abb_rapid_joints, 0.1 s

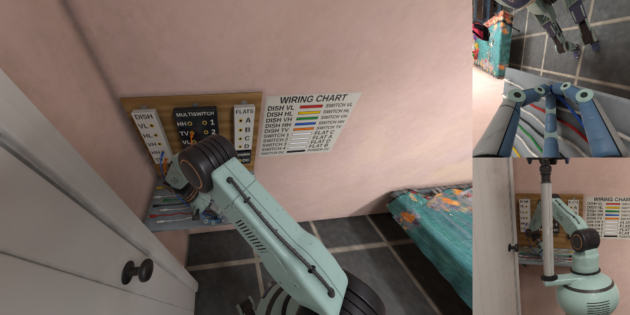R joints -23 52 85 -17 79 -10, 379 109 859, -49 -49 -72, 51 51 -69, 6, tips 0 -11 147, 10 5 147, -10 5 146. Torso joints 288. Base. Head -25 43. Camera 46 175 1544, 66 -31 -69, -42 -91 0
MoveAbsJ [-23.5,52.1,85.4,-16.9,78.9,-10.4], vmax, fine, tool0;
g_MoveTo 6.4;
Set_thumb [0.0,-11.0,146.9];
Set_index [10.4,4.5,146.7];
Set_middle [-10.1,5.0,146.5];
Set_torso [287.9];
Set_base [0.0,0.0,0.0];
Set_head [-24.9,43.5];

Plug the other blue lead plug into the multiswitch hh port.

MoveAbsJ [-23.5,51.7,85.6,-16.9,79.0,-10.4], vmax, fine, tool0;
g_MoveTo 5.7;
Set_index [9.8,5.3,146.8];
Set_middle [-9.5,5.7,146.5];
